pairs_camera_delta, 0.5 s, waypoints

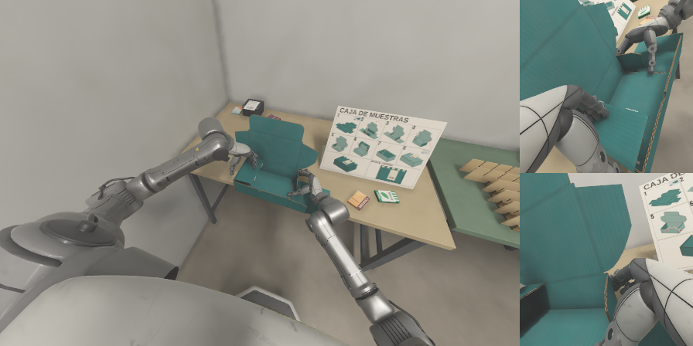R 152 42 786, -71 0 71, 40 -82 40, 103, tips 9 -8 133, 25 111 135, 7 111 135, -11 111 132. L -73 -15 742, -9 69 72, -85 33 -42, 86, tips 11 -2 135, 25 -102 136, 6 -108 135, -11 -106 131. Base. Camera 1438, 0 -65 -76

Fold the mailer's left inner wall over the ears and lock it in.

R: position x=-1 y=+4 z=+7 rotation rx=+1.3 ry=+0.9 rz=-0.7 grip=-15 thumb thumb_x=+1 thumb_y=+3 thumb_z=+1 index index_x=+1 index_y=-3 index_z=+0 middle middle_x=+0 middle_y=+0 middle_z=-1 ring ring_x=+0 ring_y=+1 ring_z=+0 | L: position x=-3 y=-3 z=+12 rotation rx=+0.1 ry=+14.6 rz=+15.5 grip=-41 thumb thumb_x=+2 thumb_y=-10 thumb_z=-2 index index_x=+0 index_y=+13 index_z=-1 middle middle_x=+1 middle_y=+20 middle_z=-1 ring ring_x=+0 ring_y=+16 ring_z=+0 | base forward=+0 left=+0 turn_left=+0.0
